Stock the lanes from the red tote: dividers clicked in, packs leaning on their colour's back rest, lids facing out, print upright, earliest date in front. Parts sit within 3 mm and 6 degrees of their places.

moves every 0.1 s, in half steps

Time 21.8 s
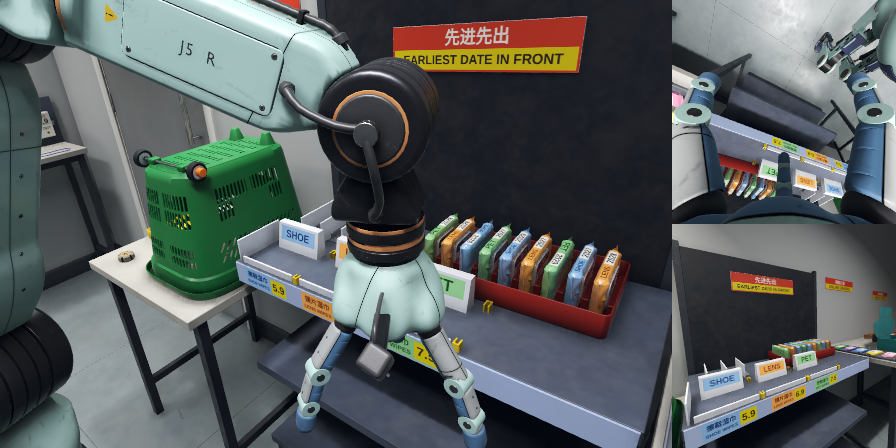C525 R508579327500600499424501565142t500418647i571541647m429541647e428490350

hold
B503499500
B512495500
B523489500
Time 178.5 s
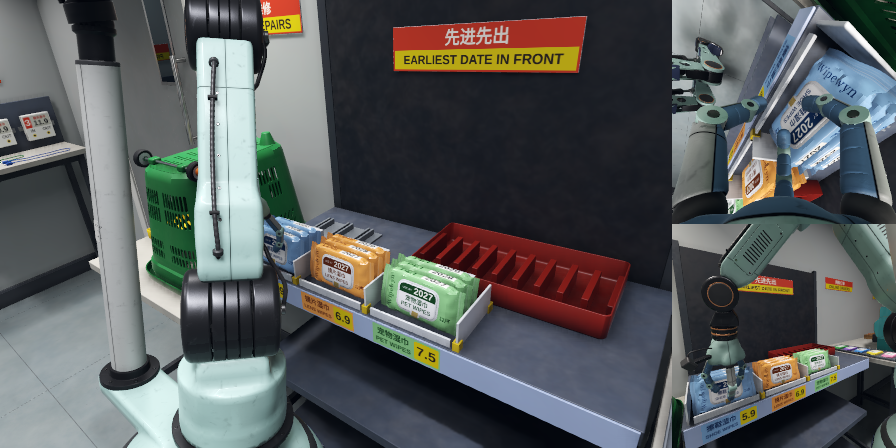C525 R446624484513598516561479577047t500469647i527516646m473515647e462503415

R505548504506500494500
R507524508510500492500
R508508510
R508502511
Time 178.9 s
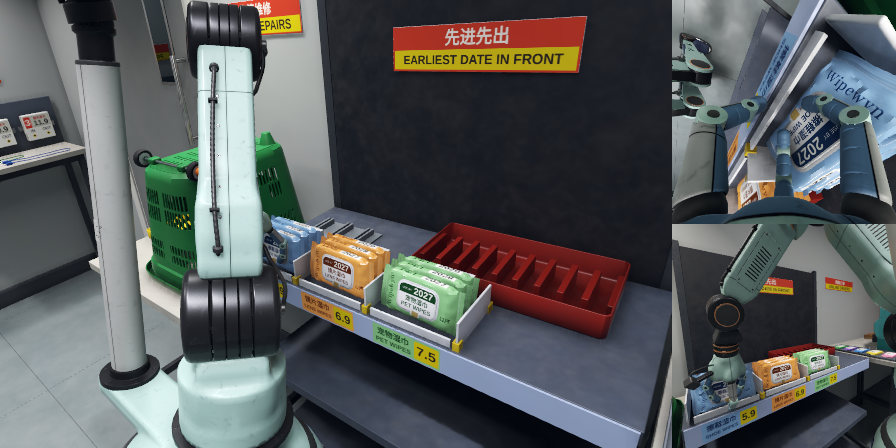C525 R447631486516596521560474575046t500469647i527516646m473515647e460505420

R508500511m501501500
R507500508i499500501
hold
R502500504
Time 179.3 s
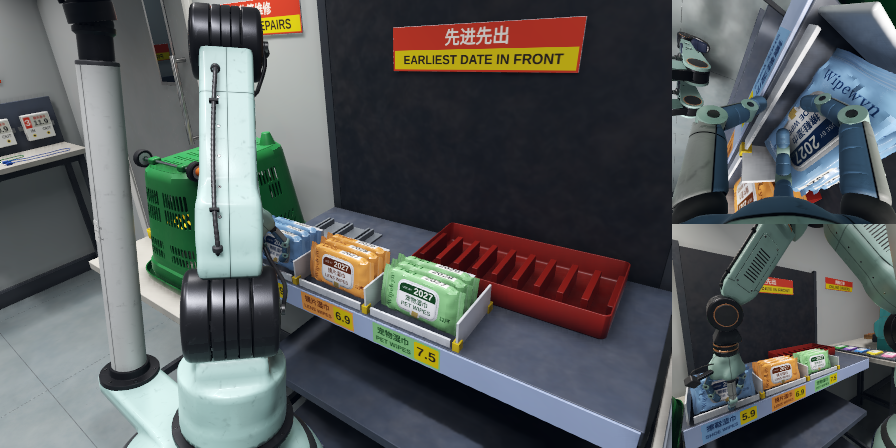C525 R449631487516596521560474575044t500469647i527514647m473514646e461506420

R501500502i500502500m500503500
R500500500i500503500
R497500499
R497500499m500504501
R498500496i500503500
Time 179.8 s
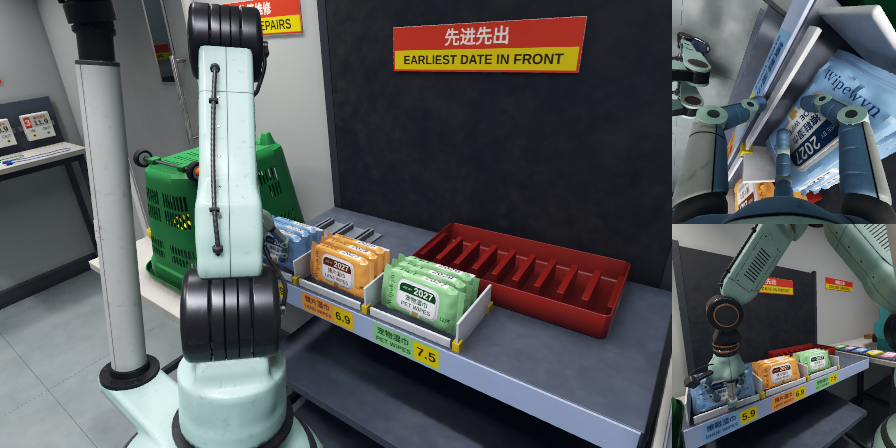C525 R448631487516596521560474575045t500469647i527515647m473514646e461506420

R498500496i500503500m500504501
R495500496
R494500494
R493500492496498502500
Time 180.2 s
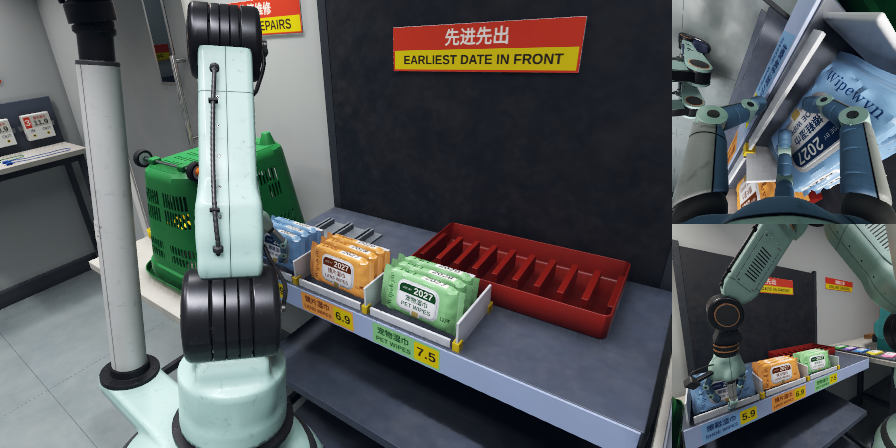C525 R447631486516596521560474575047t500469647i527517647m473517647e460505420

R492500490494498506500i500499500m500501500
R492496490494500506500m500499500
R493494492494500506500m500498500
R495490496493500504500i500499500
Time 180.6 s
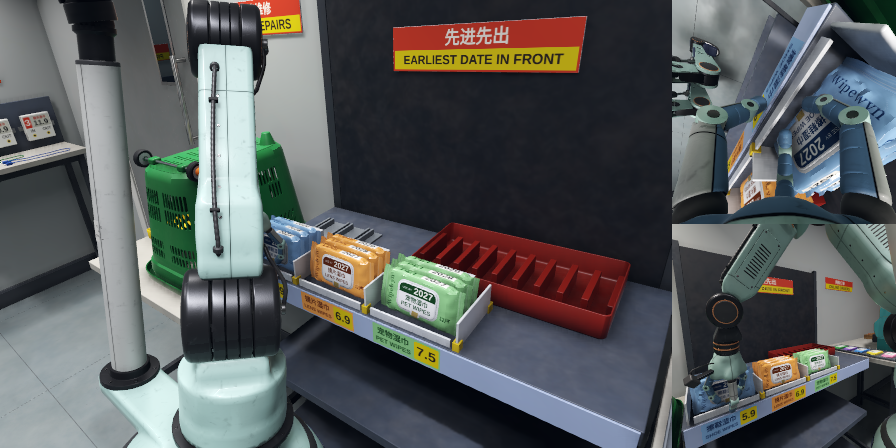C525 R446631484513598517561479577047t500469647i527516647m473517647e461505419

R499486498495500503500
R504486503
R506490506
hold
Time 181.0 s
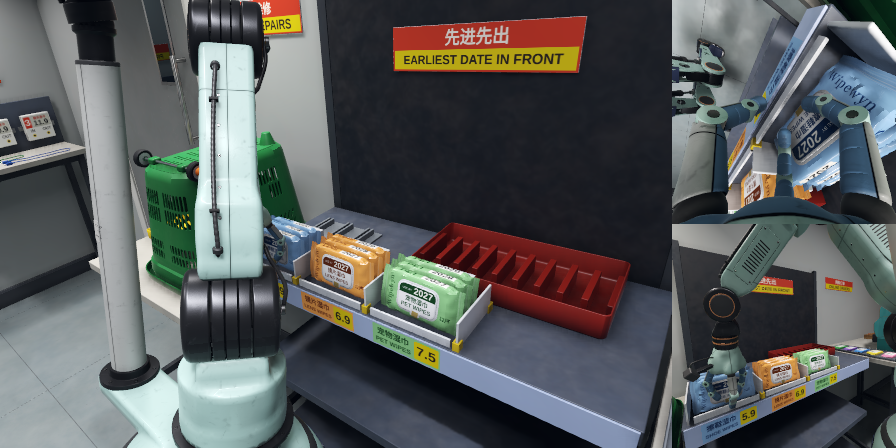C525 R446628484511598515561481577046t500469647i527516647m473516647e462504418

hold
hold
R505488504
R508478511
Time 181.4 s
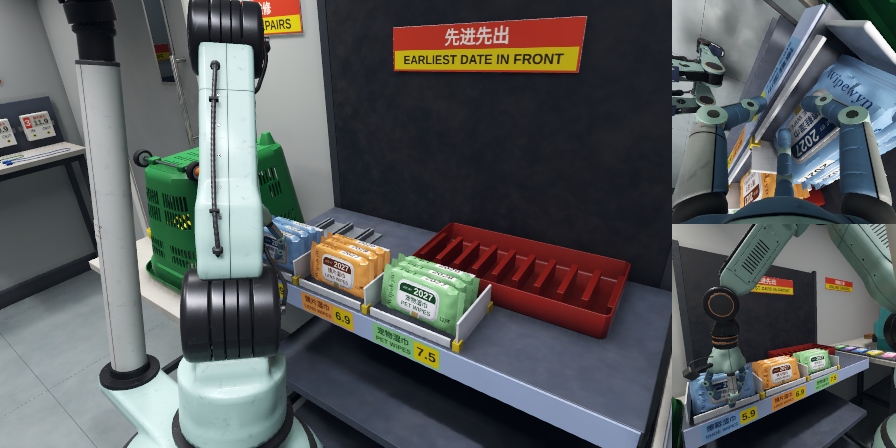C525 R446627484511598515561481577046t500469647i527516647m473516647e462504417

R513482516
R514492517
R512498514
R508500510
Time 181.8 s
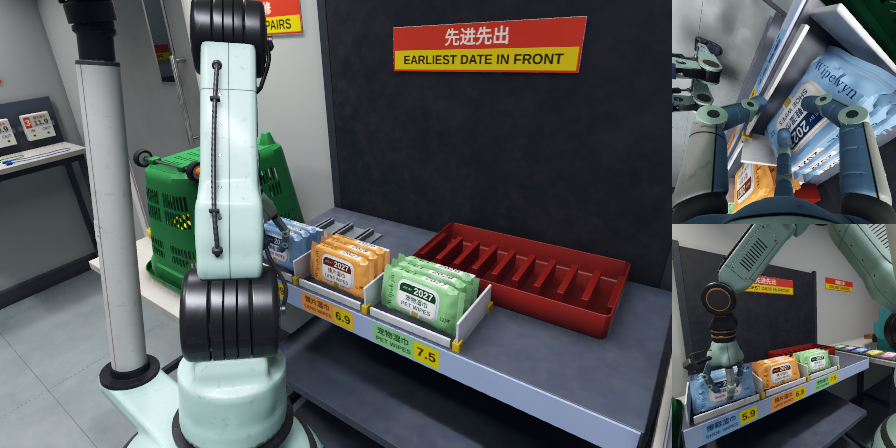C525 R449624488511598514561482577045t500469647i527515647m474515647e463504417

R503500505
Rm499501500
Rm499502499
R499500498
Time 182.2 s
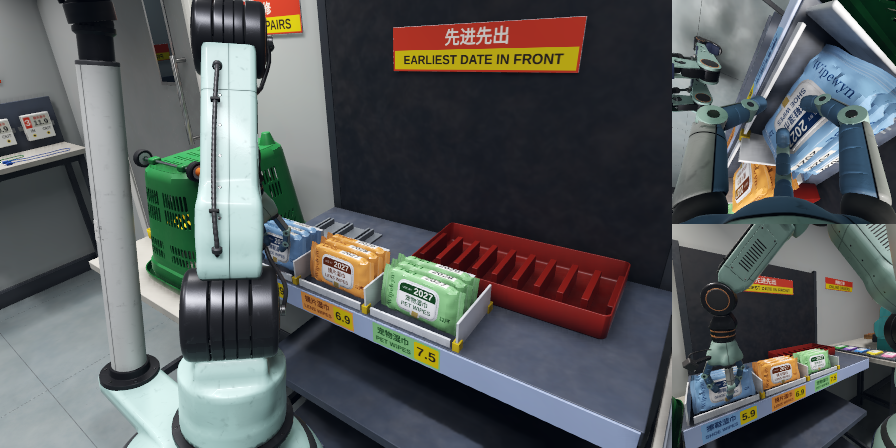C525 R449624488512598515561481577045t500469647i527514646m474514646e463504418

Ri500502500
R499500498m499503500
R498500496m499503501
R495500496
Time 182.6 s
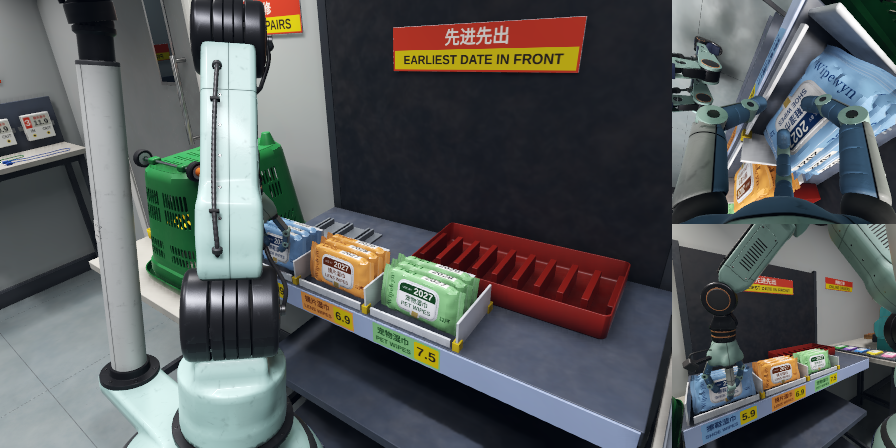C525 R449624488512598515561481577045t500469647i526515646m473515646e463504417

R495500496m499503501
R494500494
R493500492m500502500
R495500491i500499500
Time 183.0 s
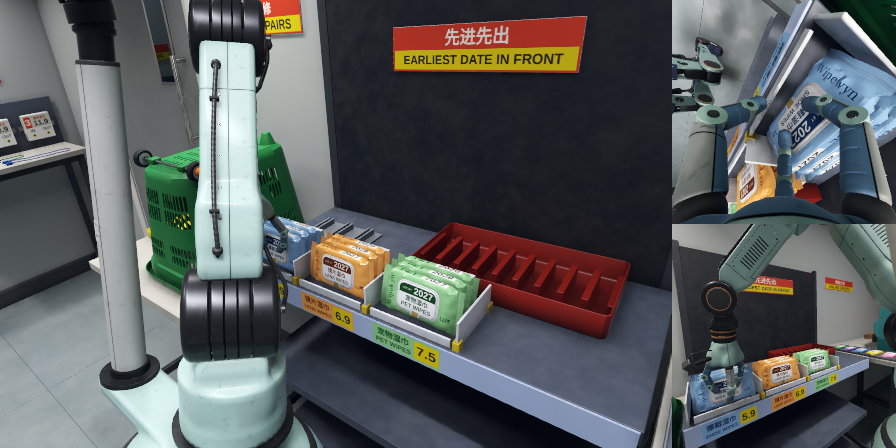C525 R448624486512598515561481577047t500469647i526516646m473517647e462504417

R496502493m500499500
hold
hold
hold
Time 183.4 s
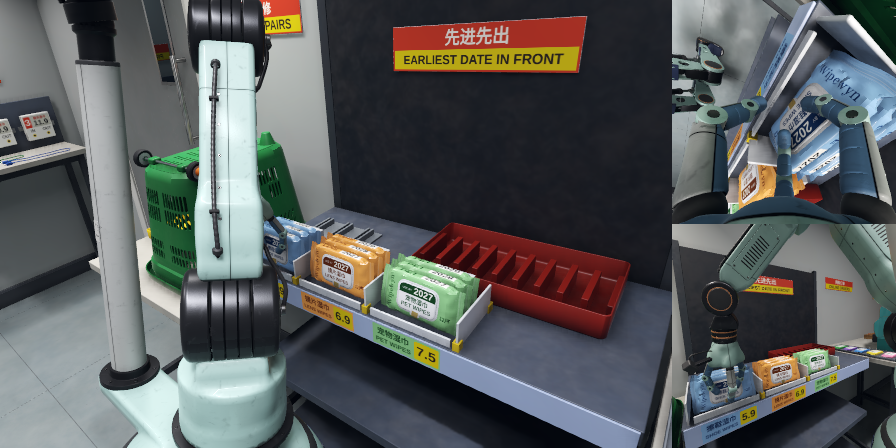C525 R447625485512598515561481577046t500469647i527515646m473516647e462503416

R495494496
R493486492
R498480496
R506476506
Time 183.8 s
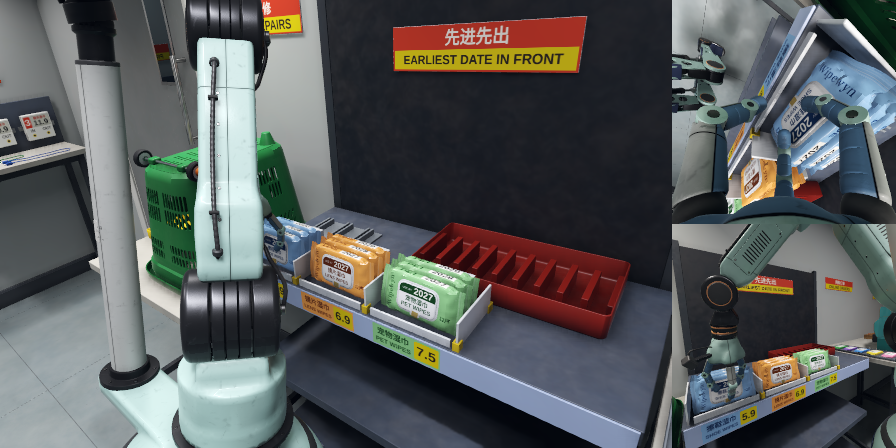C525 R447621485512598515561481577046t500469647i526515646m473516647e462502414

R510482515
R514494517
R513500516
R511500512
